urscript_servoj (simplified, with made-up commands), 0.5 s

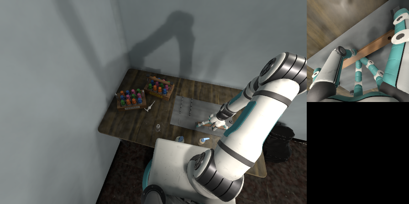R joints 24 48 121 1 11 -25, 431 -165 23, 0 0 -100, 100 0 0, 17, tips 0 -17 146, 107 -35 133, 7 14 145, -7 14 145, -111 -36 130. Torso joints 742. Base. Camera 9 199 923, 51 10 -86, 20 -98 0
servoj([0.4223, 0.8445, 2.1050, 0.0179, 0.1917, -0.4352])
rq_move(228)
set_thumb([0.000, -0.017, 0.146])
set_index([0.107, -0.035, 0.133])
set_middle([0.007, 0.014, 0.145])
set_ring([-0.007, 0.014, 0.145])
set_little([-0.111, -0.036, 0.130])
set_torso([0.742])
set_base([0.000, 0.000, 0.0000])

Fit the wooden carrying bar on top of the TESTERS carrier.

servoj([0.4202, 0.7935, 2.1295, 0.0161, 0.2179, -0.4312])
rq_move(252)
set_thumb([0.000, 0.007, 0.131])
set_index([0.112, -0.036, 0.130])
set_middle([0.001, -0.004, 0.134])
set_ring([-0.002, -0.003, 0.135])
set_little([-0.112, -0.036, 0.130])
set_base([0.000, 0.000, 0.0001])
